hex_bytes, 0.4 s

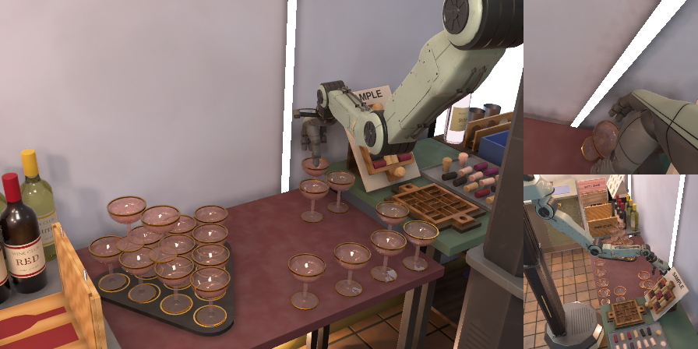R 167 744 1633, 0 100 -1, -14 1 99, 95, tips 19 -1 148, 31 113 150, 8 113 150, -13 48 79. Base. Camera 1638, 1 45 89, 100 -2 0

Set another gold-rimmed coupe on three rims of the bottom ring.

70C8FF8A67FE7EE8182D1800800800800800800800800800800800800800800800
